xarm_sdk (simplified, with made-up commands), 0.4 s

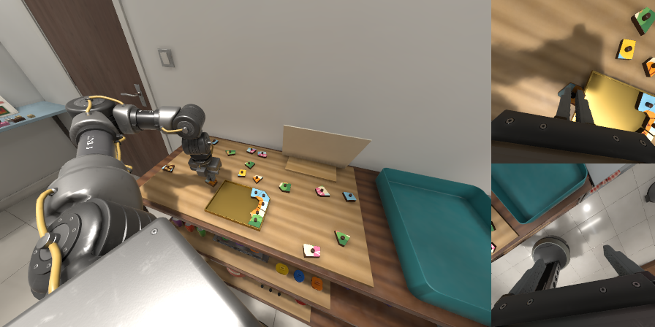R 421 -426 321, 0 0 -100, 0 -100 0, 110. L 396 490 82, 21 12 -97, 47 -88 0, 10. Base. Head 41 39. Camera 114 56 568, 59 50 -64, 65 -76 0
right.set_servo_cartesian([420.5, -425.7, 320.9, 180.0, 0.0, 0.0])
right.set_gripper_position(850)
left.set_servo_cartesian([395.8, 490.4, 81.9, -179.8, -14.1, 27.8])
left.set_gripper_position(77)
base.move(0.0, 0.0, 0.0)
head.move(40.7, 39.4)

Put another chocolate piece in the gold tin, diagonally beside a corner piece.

right.set_servo_cartesian([420.9, -426.0, 320.7, 180.0, 0.0, 0.0])
left.set_servo_cartesian([418.0, 384.3, 82.0, -179.8, -13.7, 32.2])
left.set_gripper_position(55)
